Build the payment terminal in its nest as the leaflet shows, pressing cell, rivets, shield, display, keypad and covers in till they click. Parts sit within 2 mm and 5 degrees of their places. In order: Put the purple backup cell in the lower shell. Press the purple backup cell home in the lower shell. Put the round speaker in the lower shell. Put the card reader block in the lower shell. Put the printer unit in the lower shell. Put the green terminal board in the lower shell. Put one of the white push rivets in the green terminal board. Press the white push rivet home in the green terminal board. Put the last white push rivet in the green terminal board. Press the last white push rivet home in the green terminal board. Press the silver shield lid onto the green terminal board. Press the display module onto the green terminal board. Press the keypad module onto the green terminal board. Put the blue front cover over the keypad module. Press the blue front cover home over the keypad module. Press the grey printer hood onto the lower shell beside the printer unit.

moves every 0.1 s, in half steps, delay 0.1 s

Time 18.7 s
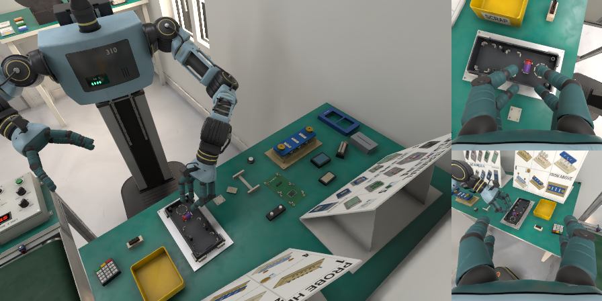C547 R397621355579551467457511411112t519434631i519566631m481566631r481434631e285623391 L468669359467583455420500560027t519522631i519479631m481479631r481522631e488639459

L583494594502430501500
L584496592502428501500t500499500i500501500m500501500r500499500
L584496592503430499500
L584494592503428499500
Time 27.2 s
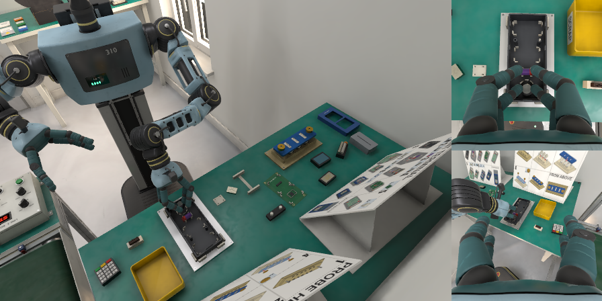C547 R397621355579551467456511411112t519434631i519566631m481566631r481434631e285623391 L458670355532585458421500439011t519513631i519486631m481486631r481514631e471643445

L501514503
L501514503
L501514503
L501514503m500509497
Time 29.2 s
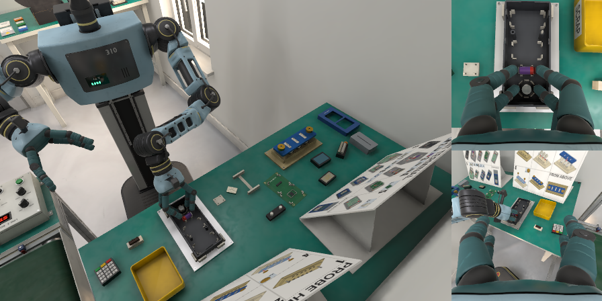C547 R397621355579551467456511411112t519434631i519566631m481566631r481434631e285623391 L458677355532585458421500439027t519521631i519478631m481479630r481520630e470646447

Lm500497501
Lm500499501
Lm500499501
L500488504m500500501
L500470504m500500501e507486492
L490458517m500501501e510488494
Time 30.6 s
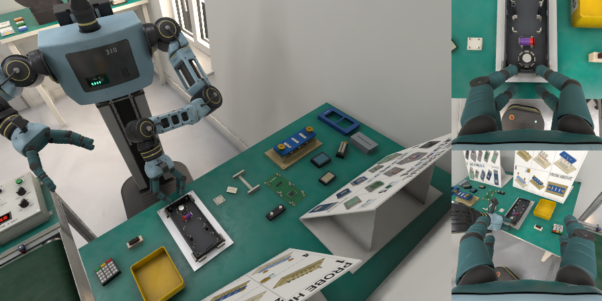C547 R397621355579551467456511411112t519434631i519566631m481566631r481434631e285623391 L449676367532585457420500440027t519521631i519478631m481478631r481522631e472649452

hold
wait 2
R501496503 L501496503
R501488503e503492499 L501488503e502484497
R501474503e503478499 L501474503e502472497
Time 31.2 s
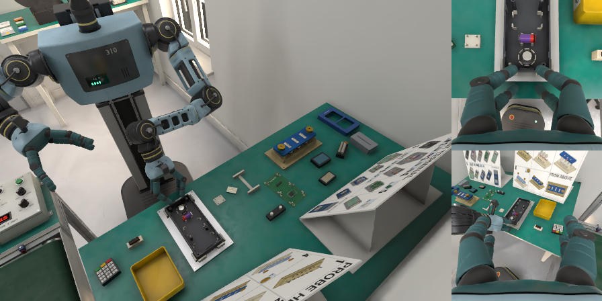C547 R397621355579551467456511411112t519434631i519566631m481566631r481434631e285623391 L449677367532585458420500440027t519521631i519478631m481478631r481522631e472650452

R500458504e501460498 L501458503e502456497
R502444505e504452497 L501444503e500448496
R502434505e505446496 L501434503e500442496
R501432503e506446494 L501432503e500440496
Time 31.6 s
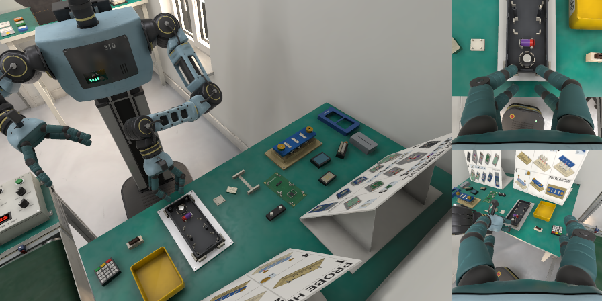C547 R397616355579551467456511411112t519434631i519566631m481566631r481434631e286618391 L449671367532585458420500440027t519521631i519478631m481478631r481522631e472645452

R501438503e504446497 L501438503e499442497
R501442503e503446499 L501442503e498442499
R501440503e503444499 L501440503e498440499
R501438503e503442499 L501438503e498438499
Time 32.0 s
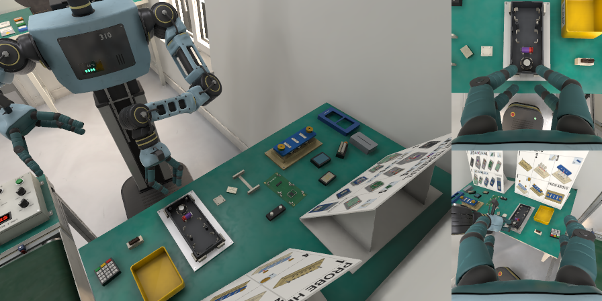C547 R397606355579551467456511411112t519434631i519566631m481566631r481434631e286609390 L449661367532585458420500440027t519521631i519478631m481478631r481522631e472636452

R501438503e501440498 L501438503e499438497
R501440503e501442498 L501440503e499440497
R500442504e501444498 L501442503e499442497
R500442504e501446498 L501442503e498444499
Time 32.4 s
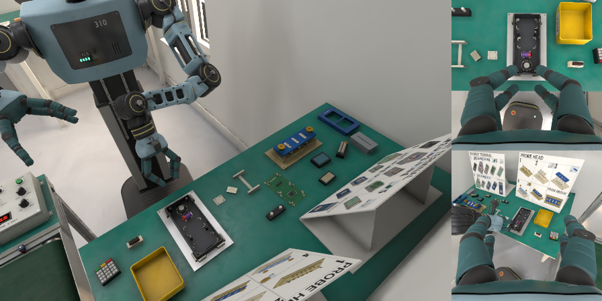C547 R397596355579551467456511411112t519434631i519566631m481566631r481434631e286600390 L448652367532585458420500440027t519521631i519478631m481478631r481522631e472626452

R500442504e503446499 L501442503e498444499
R501442503e503446499 L501444503e498442499
R503442504e503444499 L501442503e498440499
R503444504e500442500 L501444503e500440500
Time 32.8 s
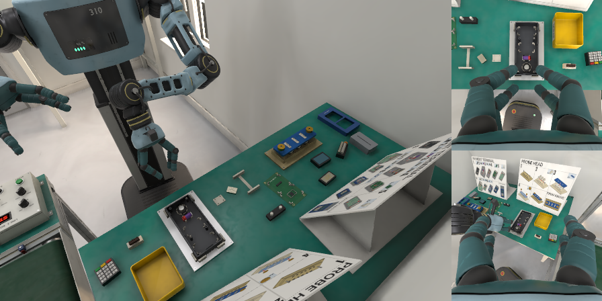C547 R397587355579551467456511411112t519434631i519566631m481566631r481434631e286591390 L448643367532585458420500440027t519521631i519478631m481478631r481522631e472617452

R503450504e498442503 L501448503e499442502
R500460504e496452503 L501460503e499452502
Re498470503
hold
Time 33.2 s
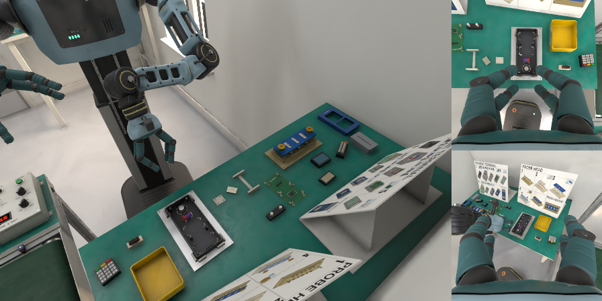C547 R397580355579551467456511411112t519434631i519566631m481566631r481434631e286582391 L448635367532585458420500440027t519521631i519478631m481478631r481522631e472608452

hold
hold
hold
B502500501
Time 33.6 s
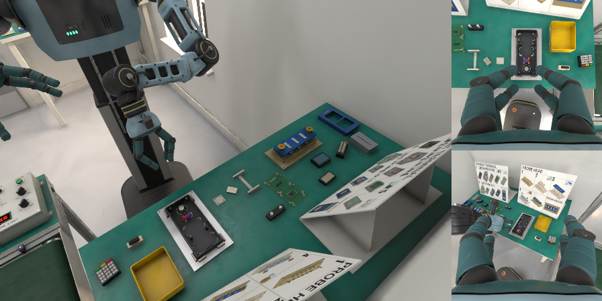C547 R397578355579551467456511411112t519434631i519566631m481566631r481434631e285580391 L448634367532585458420500440027t519521631i519478631m481478631r481522631e472607452

B507501502
B515503505
B524504509
B532505512
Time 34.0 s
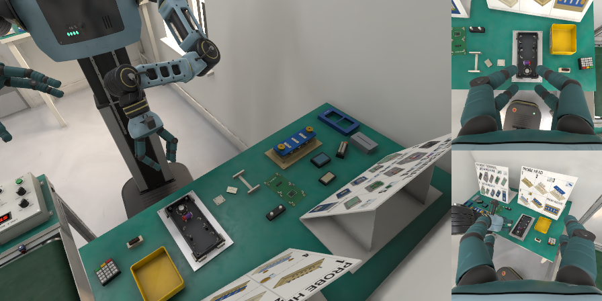C547 R400578353580551468457510410112t519434631i519566631m481566631r481434631e288580388 L451633365532585458421500439027t519521631i519478631m481478631r481522631e474607450

B539507514
B545508516
B550509518
B554510519
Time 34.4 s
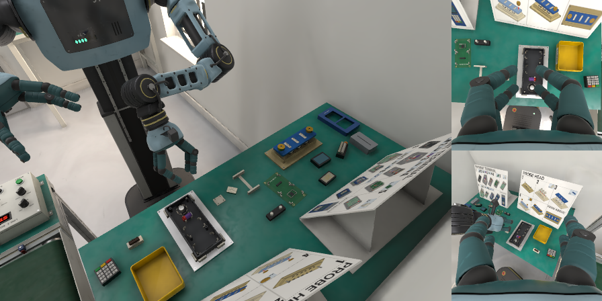C547 R416578339581551472461511408112t519434631i519566631m481566631r481434631e301581372 L467634354534585459424500435027t519521631i519478631m481478631r481522631e484607442

B556510520
B557510521
B557510521
R500498504 B555510520
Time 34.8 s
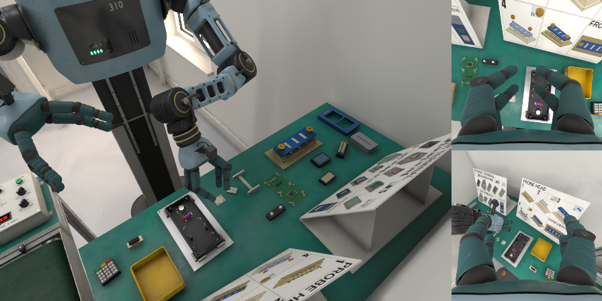C547 R439578323583551476467511406112t519434631i519566631m481566631r481434631e322580350 L489634341536585461428500431027t519521631i519478631m481478631r481522631e501607430

B552509518
B547508517
B541507515
B534506513
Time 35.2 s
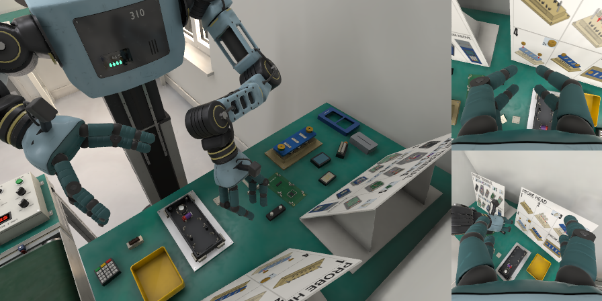C547 R461578310584551481472511405112t519434631i519566631m481566631r481434631e342580329 L509634330538585464431500427027t519521631i519478631m481478631r481522631e517607419

B527505509
B519503506
B510501503
hold
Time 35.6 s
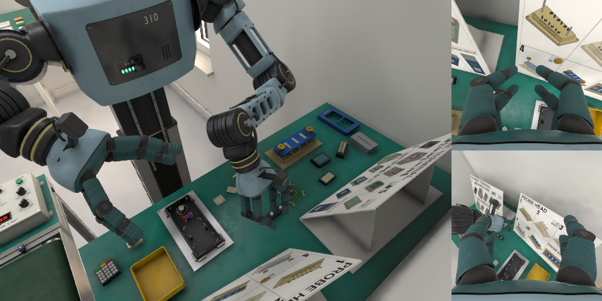C547 R471578304584551483474511404112t519434631i519566631m481566631r481434631e353580319 L519634325539585464433500426027t519521631i519478631m481478631r481522631e526607414

hold
hold
hold
hold
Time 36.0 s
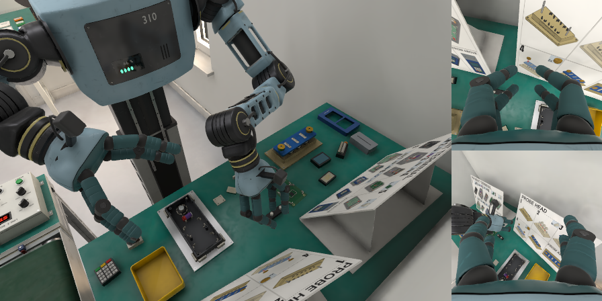C547 R470578304584551483474510404112t519434631i519566631m481566631r481434631e354580318 L518634326539585464433500426027t519521631i519478631m481478631r481522631e526607413

L516508513502510501500t500506500i500494500m500494500r500506500
L526514531502522501500
L541526553503540502500
L556534568503552504500
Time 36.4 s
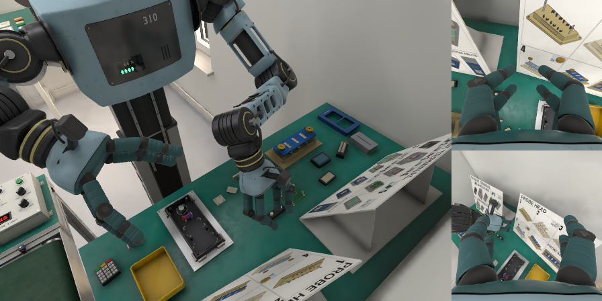C547 R471578303584551483474511404112t519434631i519566631m481566631r481434631e354580318 L521635327537585463429500430037t519526631i519474631m481474631r481526631e528607416

L570542580504562505500e568480632
L578546587504568505500e568464641
L582548591505574503500
L583550594505576503500
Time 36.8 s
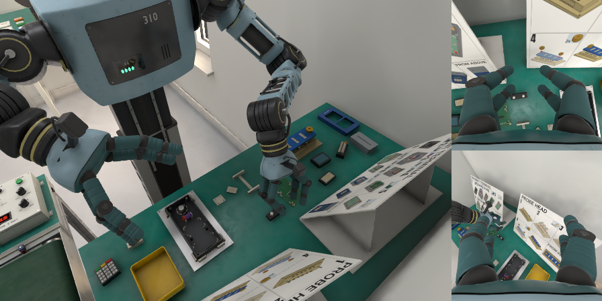C547 R471578304584551483474511404112t519434631i519566631m481566631r481434631e354580318 L531642339521587455410500457039t519527631i519472631m481472631r481528631e537605434

L583550594506576501500
L584550595506576501500
L585548593506576501500
L586548592506576501500
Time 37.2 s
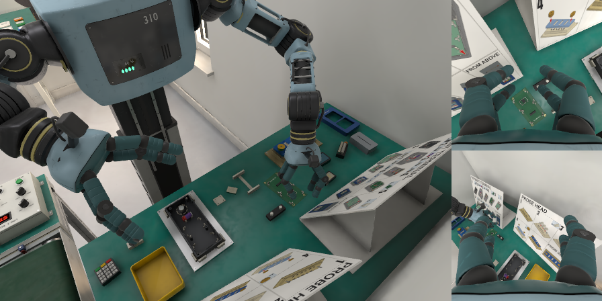C547 R471578304584551483474511404112t519434631i519566631m481566631r481434631e354580318 L543650353501589454400500497039t519527631i519472631m481472631r481528631e544596453

L586548592505576498500
L584548591505576498500
L583550590506576497500
L579548588506576497500
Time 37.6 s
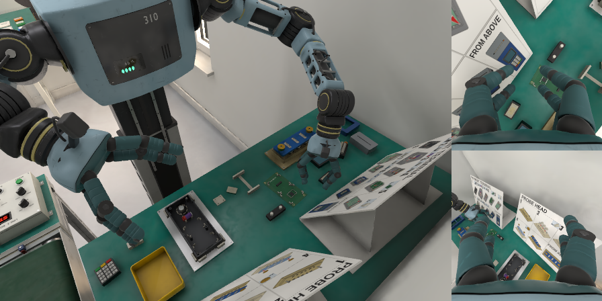C547 R471578304584551483474511404112t519434631i519566631m481566631r481434631e355580318 L556658368484590460407500537039t519527631i519472631m481472631r481528631e545590461

L575546583505572496500
L565544576504564497500
L550544558504550497500
L534542542502536497500
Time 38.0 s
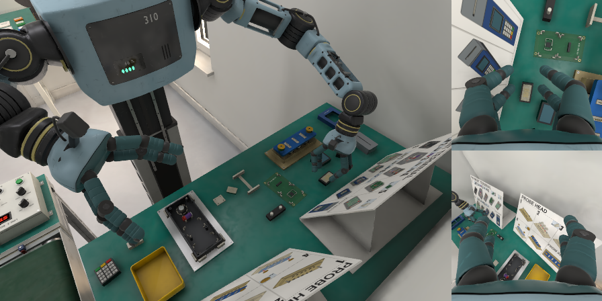C547 R471578304584551483474511404112t519434631i519566631m481566631r481434631e355580318 L568666380472591470427500568039t519527631i519472631m481472631r481528631e546591460

L517532523
L507518513
hold
hold
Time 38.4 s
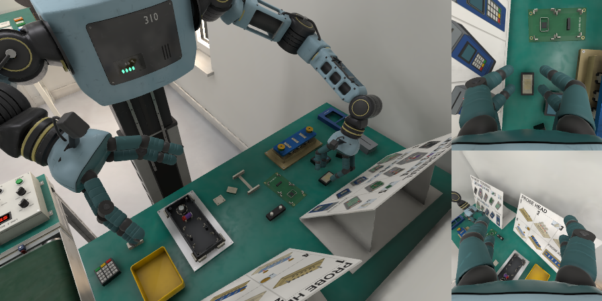C547 R471578304584551483474510404112t519434631i519566631m481566631r481434631e355580318 L571671384470592474436500577039t519527631i519472631m481472631r481528631e545593457

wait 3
L498498499
L497498498
hold
hold
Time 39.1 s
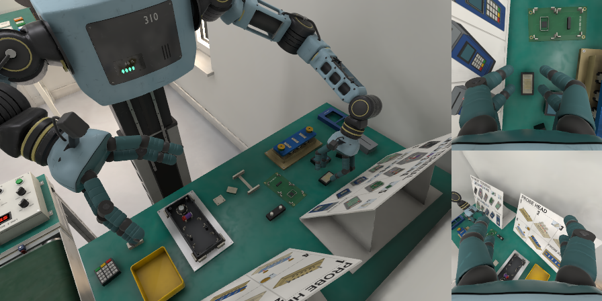C547 R471578304584551483474511404112t519434631i519566631m481566631r481434631e355580318 L571671384470592475436500577039t519527631i519472631m481472631r481528631e545593456

hold
hold
L498514503
L495530504
L495544504
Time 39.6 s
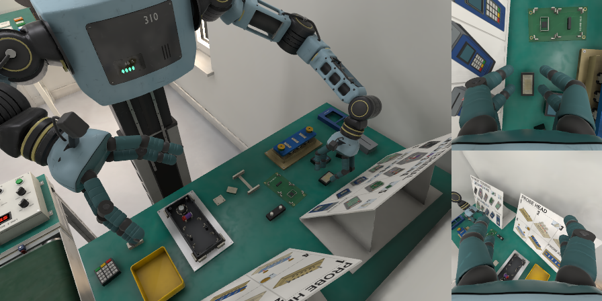C547 R471578304584551483474511404112t519434631i519566631m481566631r481434631e355580318 L571672384470592475436500577039t519527631i519472631m481472631r481528631e545593456

L496546503
L499540502
L499530502
hold
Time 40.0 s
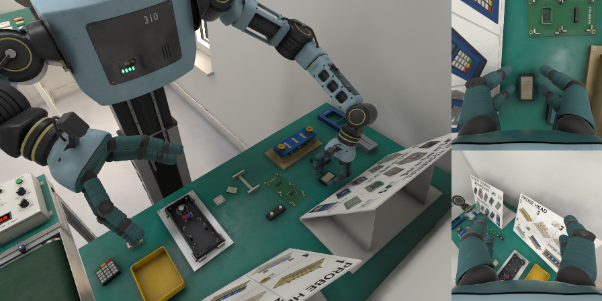C547 R471578304584551483474511404112t519434631i519566631m481566631r481434631e355580318 L571679384470592475436500577039t519527631i519472631m481472631r481528631e544596454

hold
L497502501
Lt500495500i500505500m500506500r500495500
hold
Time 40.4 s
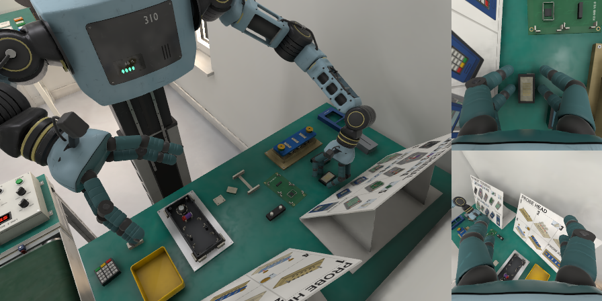C547 R471578304584551483474511404112t519434631i519566631m481566631r481434631e355580318 L571680385470592475436500577039t519527631i519472631m481472631r481527631e543597453

Lt500495500r500495500
Lt500496500i500504500m500504500r500496500
Lt500497499i500505499m500506498r500495499
Lt500491497i500515496m500516495r500485495
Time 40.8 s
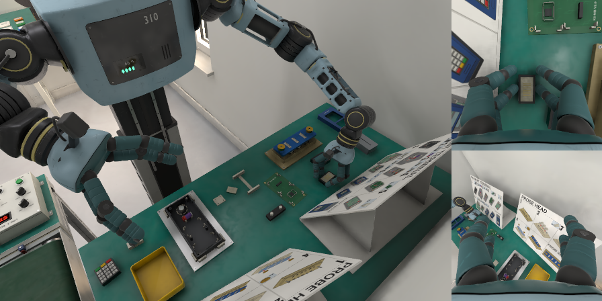C547 R471578304584551483474511404112t519434631i519566631m481566631r481434631e355580318 L571680385470592475436500577028t519521631i519478631m481478632r481522631e543597453

L499496502t500485494i500523491m500525489r500476490
L499480502t500488495i500519492m500523490
L499464502t500506502i500491503m500499500r500499500
L499446502t500511505m500499501r500499501
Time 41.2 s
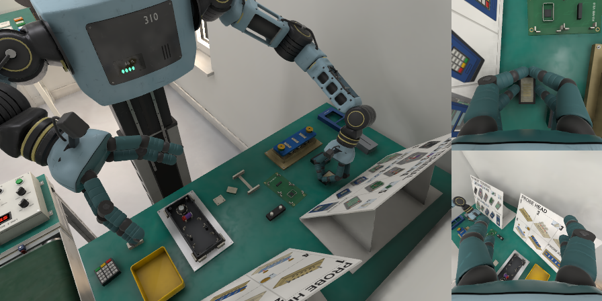C547 R471578304584551483474511404112t519434631i519566631m481566631r481434631e355580318 L571679384470592475436500577000t519509626i519496625m481481631r481521631e543597453

L498440503502500501500i500485506
L496452503
Lm500502500r500497500
Lm500503499
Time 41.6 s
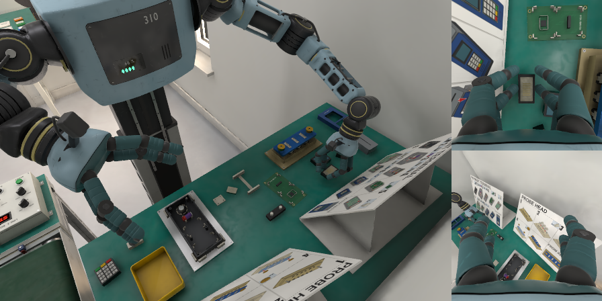C547 R471578304584551483474510404112t519434631i519566631m481566631r481434631e355580318 L570671385470592475436500577023t519520631i519481631m481478632r481522632e545594457

Lr500497499
Lm500504499r500497499
hold
L496498500m500504499r500496499
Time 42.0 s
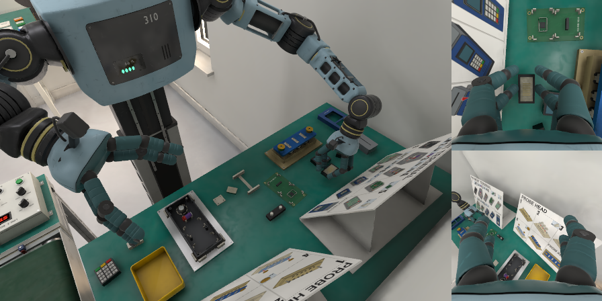C547 R471578304584551483474511404112t519434631i519566631m481566631r481434631e355580318 L570670385470592475436499577024t519520631i519480631m481478632r481521632e545593457

L482498495
L464496487m500505499e502494505
L436496476r500496498
L411494466498502499500
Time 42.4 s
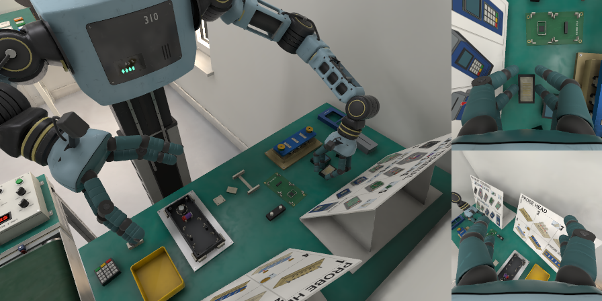C547 R471578304584551483474510404112t519434631i519566631m481566631r481434631e355580318 L568670383470592475436499577024t519520631i519480631m481478632r481521632e545593457

L388494458r500495498
L373494452m500505499
L366494448499502502500m500506498
L363494446r500495499
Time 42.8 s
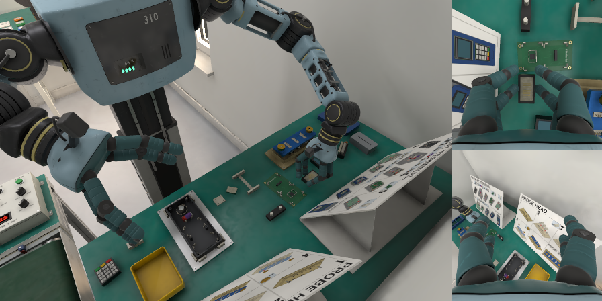C547 R471578304584551483474511404112t519434631i519566631m481566631r481434631e355580318 L551670377470592475436500577024t519520631i519480631m481479632r481521631e545593459

L361492445499502502500
L361492445r500494499
L360492447500502500500m500506498
L362492448500502500500e483534449
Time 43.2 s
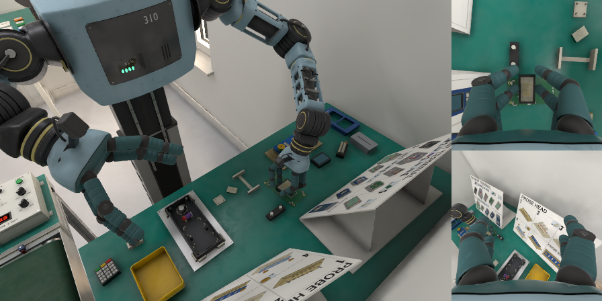C547 R471578304584551483474511404112t519434631i519566631m481566631r481434631e355580318 L530669368470592476437500578024t519520631i519480631m481479631r481522631e543597456

L362494448r500493498e479536443
L363494446
L363494446497502501500
L363492446r500492498
